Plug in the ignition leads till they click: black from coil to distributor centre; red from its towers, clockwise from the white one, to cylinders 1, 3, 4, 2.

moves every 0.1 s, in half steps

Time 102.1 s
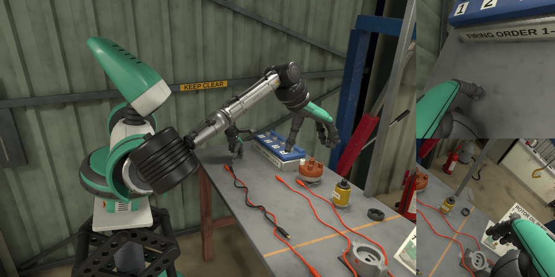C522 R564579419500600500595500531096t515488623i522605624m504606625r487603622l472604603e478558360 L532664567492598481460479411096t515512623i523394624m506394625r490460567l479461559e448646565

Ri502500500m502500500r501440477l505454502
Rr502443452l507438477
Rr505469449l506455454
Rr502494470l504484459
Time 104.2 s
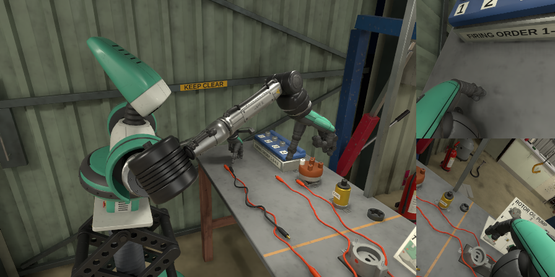C522 R564585414499600499596501529096t515488623i523606624m506606625r490540566l479539560e478563357 L532664567492598481460479411096t515512623i523394624m506394625r490460567l479461559e448646565

R504594456496506505500e504578465
R502610466
R498618484496500505500
R492620508497496503500
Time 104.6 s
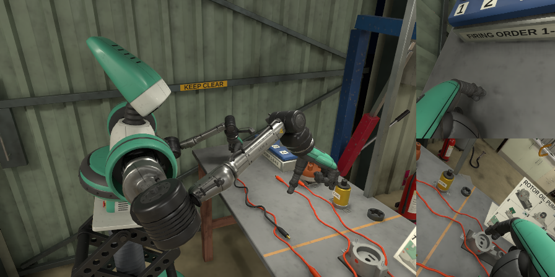C522 R565608407496600497596505526096t515488623i523606624m506606625r490540566l479539560e480582351 L532664567492598481460479411096t515512623i523394624m506394625r490460567l479461559e448646565

R487616531497492501500
R483604554501488498500e519614506
R480588572502486496500e521608516
R477568584503484493500e527598529
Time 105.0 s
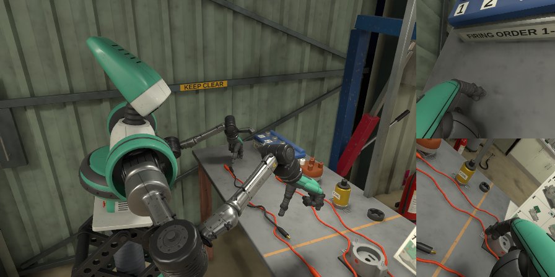C522 R562631417497600497594504534096t515488623i523606624m506606625r490540566l479539560e484605351 L532664567492598481460479411096t515512623i523394624m506394625r490460567l479461559e448646565

R477548584504484491500e520582528
R477532577504486491500e520568530
R481520564505488493500e515550526
R486510546504492495500e511534520
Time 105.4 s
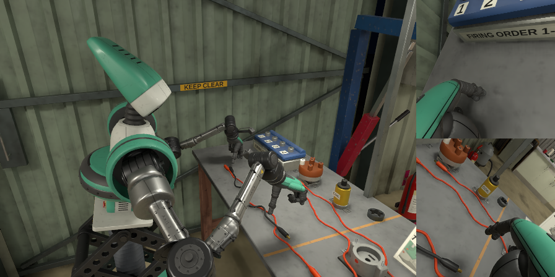C522 R558639434503600499590498543096t515488623i523606624m506606625r490540566l479539560e488620358 L532664567492598481460479411096t515512623i523394624m506394625r490460567l479461559e448646565

R492502525502496496500e506516511
hold
hold
R501500498
